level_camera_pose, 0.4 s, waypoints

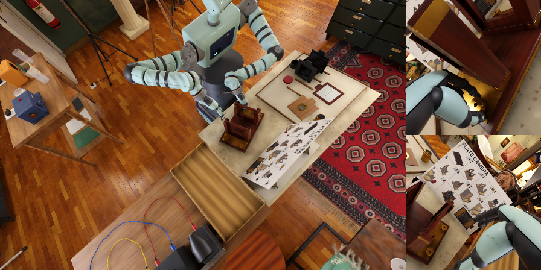R -94 745 455, 0 100 0, 77 0 -64, 81, tips 13 -10 103, 18 89 104, 3 90 105. L 49 997 622, 0 100 1, -63 0 78, 8, tips 7 -26 104, 19 -56 106, 6 -37 59. Base. Camera 1037, -18 89 41, 98 20 0
R477686364500600500577500436081t500500500i500500500m500500500 L512749406500600501437500578008t500500500i500500500m500500500 B500500500

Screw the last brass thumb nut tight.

L512749406500600501437500578000t493495500i507504500
